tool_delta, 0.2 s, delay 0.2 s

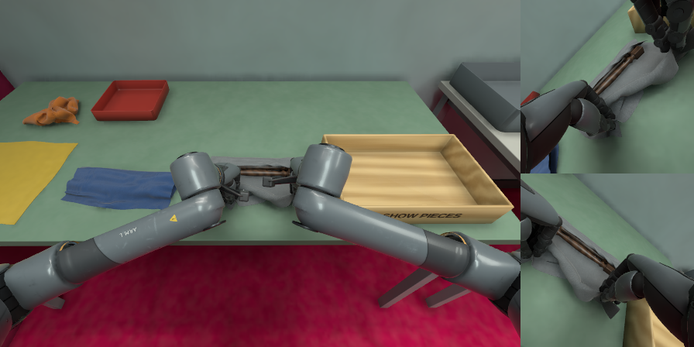R 89 479 363, -1 100 -1, 5 1 100, 0, tips 15 40 125, 24 53 126, 6 52 125, -13 48 121. L -75 519 379, 1 100 -1, -23 -1 -97, 0, tips 16 -37 125, 24 -50 125, 6 -49 125, -13 -47 121. Base. Head 0 49. Camera 536, 0 75 66, 100 0 0

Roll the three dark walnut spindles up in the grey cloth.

R500501500500500500501t503516495i499490497m500495498r499500500 L499497503500500500500t502484495i499508497m500504498r500500500 B500500500 E500500
